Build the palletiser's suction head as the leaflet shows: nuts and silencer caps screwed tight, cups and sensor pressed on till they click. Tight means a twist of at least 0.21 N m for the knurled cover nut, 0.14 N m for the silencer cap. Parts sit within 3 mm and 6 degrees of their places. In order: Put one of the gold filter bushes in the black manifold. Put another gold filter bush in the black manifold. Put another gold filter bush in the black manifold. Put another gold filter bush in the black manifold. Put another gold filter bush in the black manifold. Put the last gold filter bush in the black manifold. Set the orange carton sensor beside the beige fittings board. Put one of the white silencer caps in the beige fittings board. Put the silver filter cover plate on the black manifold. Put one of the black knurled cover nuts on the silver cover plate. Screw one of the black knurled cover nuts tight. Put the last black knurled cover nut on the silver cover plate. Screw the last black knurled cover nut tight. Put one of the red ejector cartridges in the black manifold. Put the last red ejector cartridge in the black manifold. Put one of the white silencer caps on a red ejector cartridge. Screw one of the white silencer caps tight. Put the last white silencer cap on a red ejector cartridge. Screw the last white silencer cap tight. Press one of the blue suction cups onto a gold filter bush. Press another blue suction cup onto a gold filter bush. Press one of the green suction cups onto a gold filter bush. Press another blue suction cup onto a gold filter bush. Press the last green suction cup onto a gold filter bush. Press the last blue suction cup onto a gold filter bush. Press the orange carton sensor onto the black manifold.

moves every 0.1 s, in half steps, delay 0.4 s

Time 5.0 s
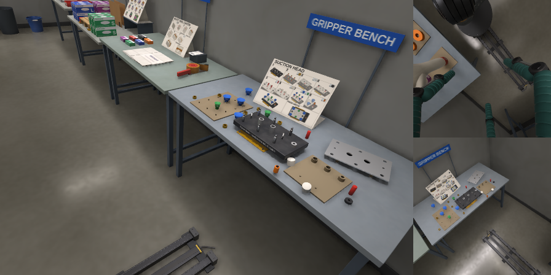C536 R343626269501600501440500580128e297587255

hold
R500498500
R500490500e500490500
R500478500e500478500
R500468500e500468500
R500460500e502462500
R500452500e504460504
R500448500e501458510
R500452500e498458508
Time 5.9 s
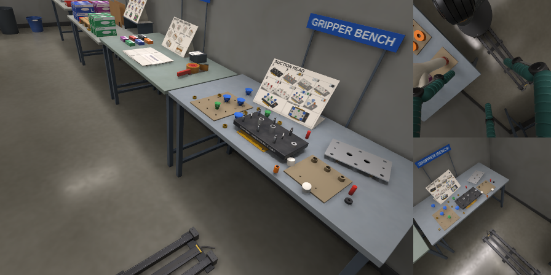C536 R343623269501600500440500580128e297584255

R500456500e500456500
R500456500e500458500
R502454500e500456500
R500456502e500458498
R500456500e500458498
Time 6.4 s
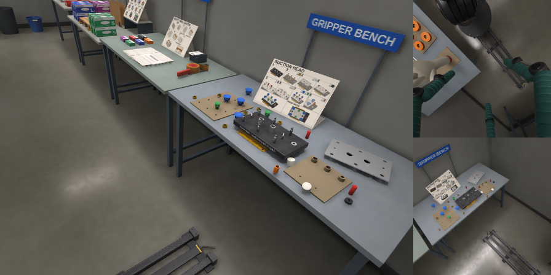C536 R342610269501600501440500580128e297573256

R500456498e500458498
R500456500e500458498
R500454500e498458504
R500456500e498456502
R500456502e498458500
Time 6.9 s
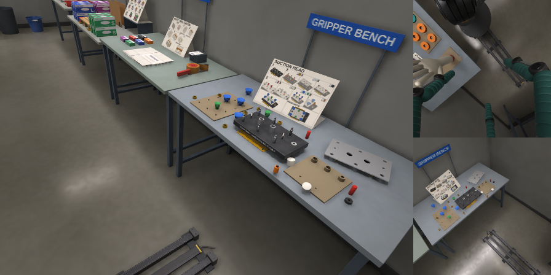C536 R343597269501600501440500580128e298561256

R500454500e500458500
R500456500e500458496
R500456500e502458496
R500456498e500456500
R500458500e500458498
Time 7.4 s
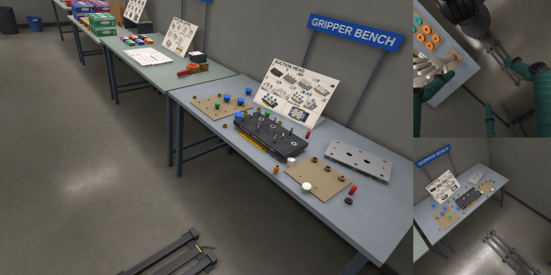C536 R343585269501600501440500580128e298548256

R500464502e500460494
R500474500e494462494
R500484498e494476496
hold
hold
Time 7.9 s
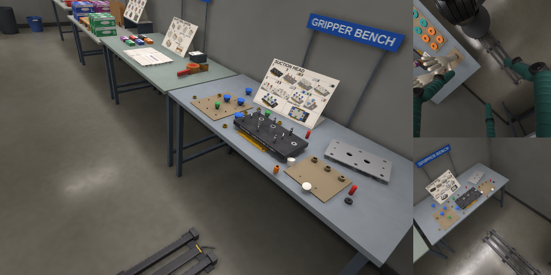C536 R343573269501600501440500580128e298536256

hold
hold
hold
B503500500
B506500500
B510500500
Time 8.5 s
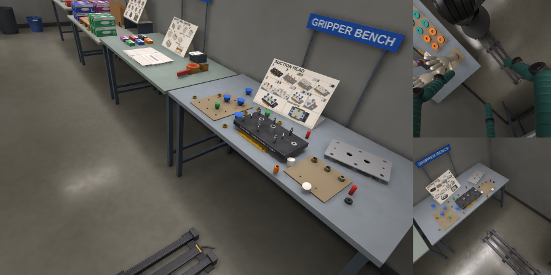C536 R342570269501600501440500580128e297531255

B515500500
B519500500
B522500500
B526499500
B530499500
B534500500
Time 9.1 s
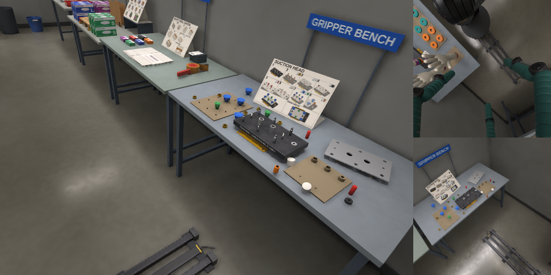C536 R346570271501600501440500580128e300531258

B537500500
B540500500
B543499500
B546499500
B550500500
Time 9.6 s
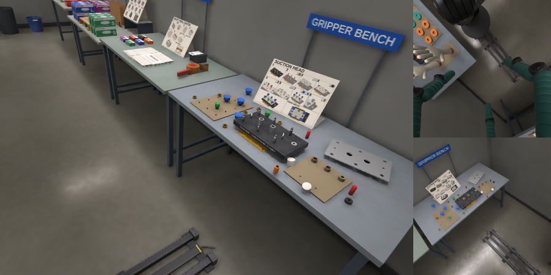C536 R358570280501600501440500580128e312531267

B553499500
B556499500
B558500500
B560500500
R500500502 B563499500
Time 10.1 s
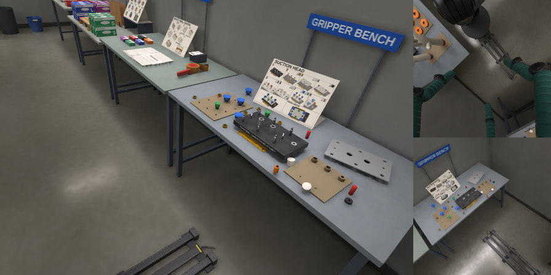C536 R377570295501600501440500580128e332531281

B565499500
B566499500
B568499500
B570500500
B572499500
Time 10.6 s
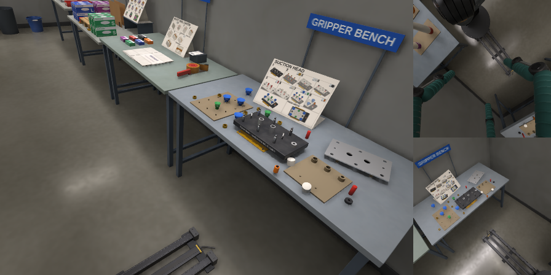C536 R404570315501600501440500580128e358531301

B572499500
B573500500
B574499500
B575499500
B575499500
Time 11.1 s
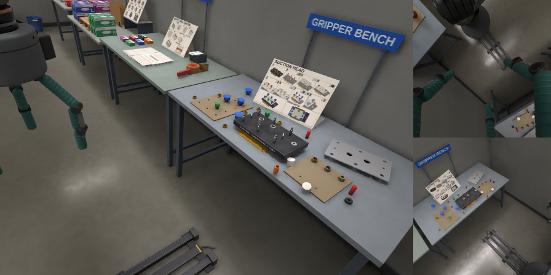C536 R434570338501600501440500580128e389531324

B575499500
B575499500
B573499500
B573500500
B573499500
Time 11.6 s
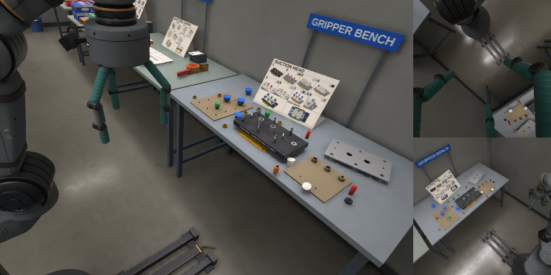C536 R467570362501600501440500580128e422531348

B573499500
B571500500
B570499500
B568499500
B566499500
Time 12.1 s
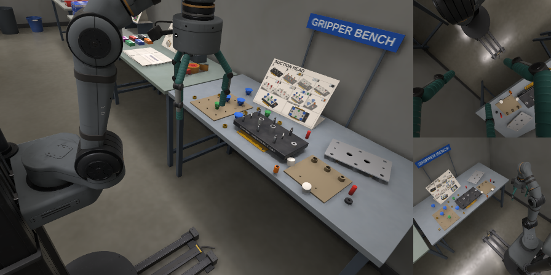C536 R500570387501600501440500580128e454531373

B564499500
B561500500
B560500500
B557499500
B554499500
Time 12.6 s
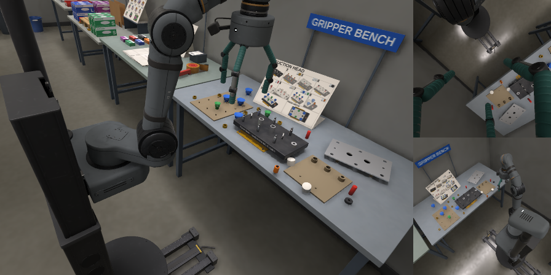C536 R531570410501600500440500580128e485531396

B551499500
B548499500
B546500500
B542500500
B538499500
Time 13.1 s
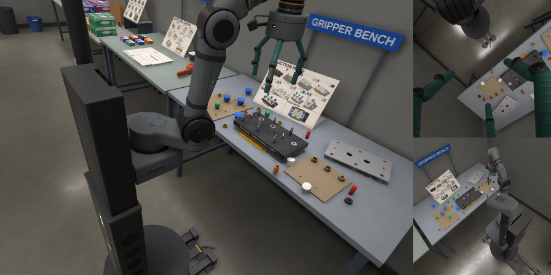C536 R557571429500600500440500580128e511531416

B535500500
B532500500
B528499500
B524500500
B520500500
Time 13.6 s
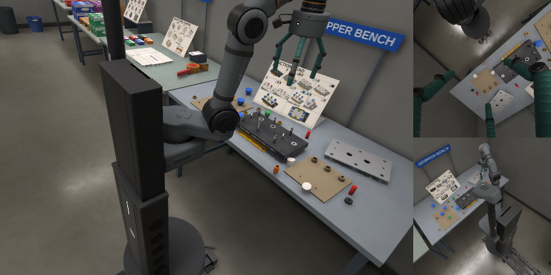C536 R576570444500600500440500580128e531531430

B516500500
B510500500
hold
hold
hold
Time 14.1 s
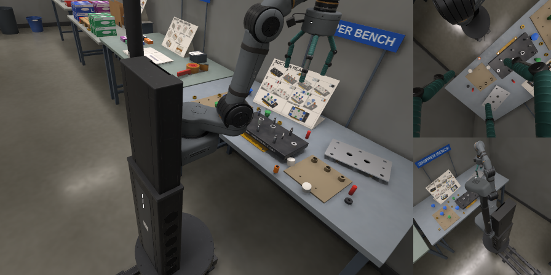C536 R588571453500600500440500580128e542531439

hold
hold
hold
hold
hold
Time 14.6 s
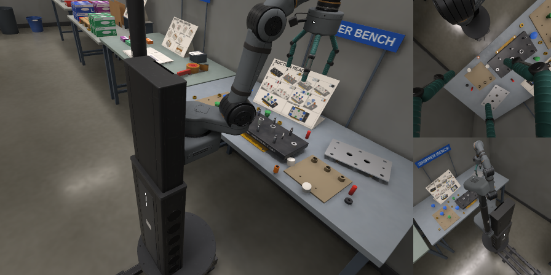C536 R590570454501600501440500580128e544531441

hold
hold
R500490500e500490500
R500474500e500474500
R500462500e500462500
R500460500e500460500
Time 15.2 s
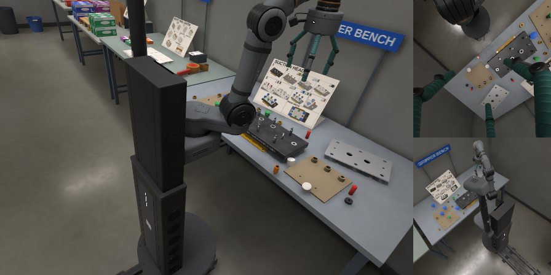C536 R590570454501600501440500580128e544531441

R500468500e500468500
R500484500e500484500
hold
hold
hold
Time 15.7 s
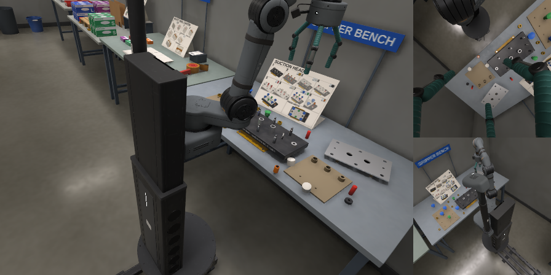C536 R590563454501600501440500580128e544524441

hold
R498494506500498500460e495498526
R489494517500496500460e483496553
R478518535498492500460e461496548
R473546548498488500460e446496533
R469562552500488500460
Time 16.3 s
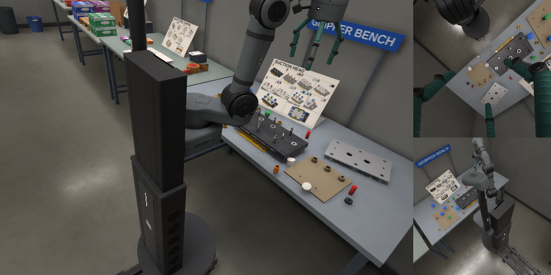C536 R590561454501600501440500580128e544522441

R465568558500488500460
R463572564500486498460
R461572566502484498460
R463568560502486500466
R467560552502488500500e482504495
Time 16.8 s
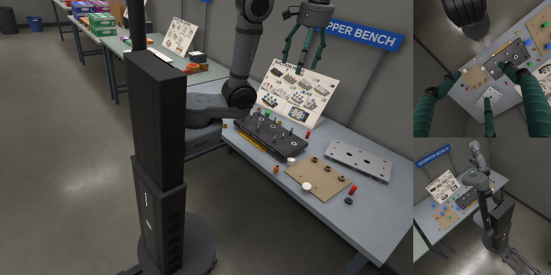C536 R584569464500600500433500574098e534521451

R469560550502486500500e499502476
R465564554502486500500e509502477
R463568558502486500500e508500496
R461572562502484500500e505500514
R461572562502484500500
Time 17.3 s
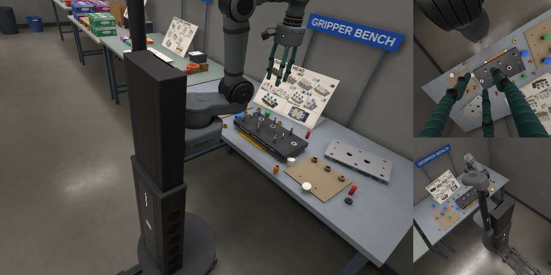C536 R575589480500600500424500565053e523522453

R461572560502484500500
R461572560502484500500
R461572562502484500500
R463572562502484500500
R463572560502484500500
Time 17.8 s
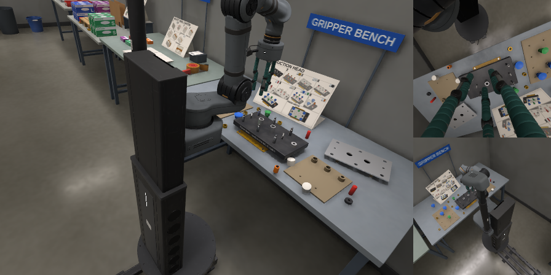C536 R565608496500600499415500553046e526522455

R463572560502484500500
R463572560502484500500
R463574560502484500500
R465574560502484500500
R469572554502484500500
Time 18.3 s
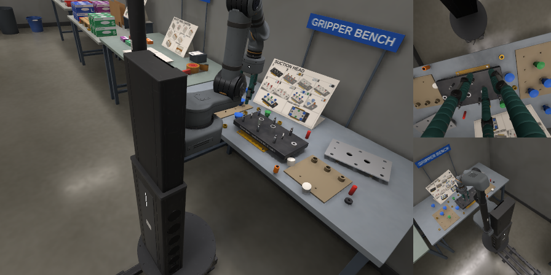C536 R555629513500600499409500540046e530521473

R476566541502486500500
R484560529502490500500
R491554519
R495550510
R498548506
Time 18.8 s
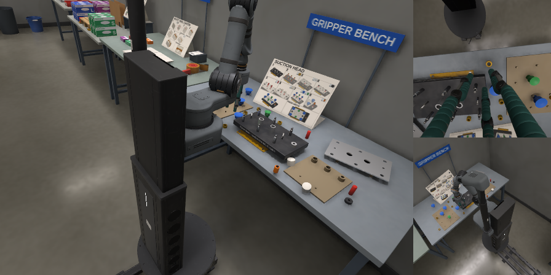C536 R545649529500600499404500527046e534526500

R498542502
R500530502
R500518500
R500508500
hold
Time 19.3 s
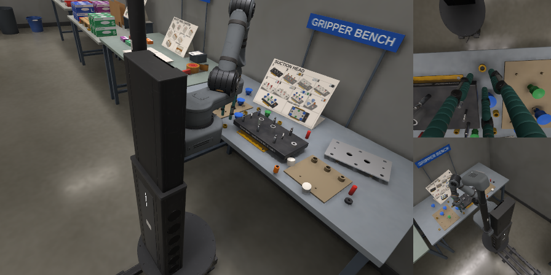C536 R542665534500600499403500523046e537535517

hold
hold
hold
R494516494
R489530491
R490538493
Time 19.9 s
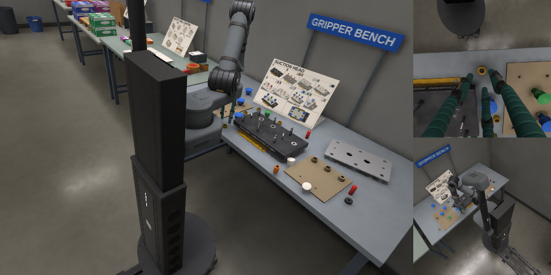C536 R542669535500600500403500523046e538539521

R492538496
R496530496
R498520498
R500510498
Re498506456
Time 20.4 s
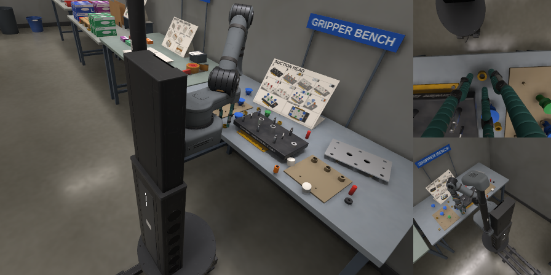C536 R540676533500600499403500523046e538543526

Re496504454
R500500500500500500474
Re496504454
Re496504454
Re498500464
Re498500464
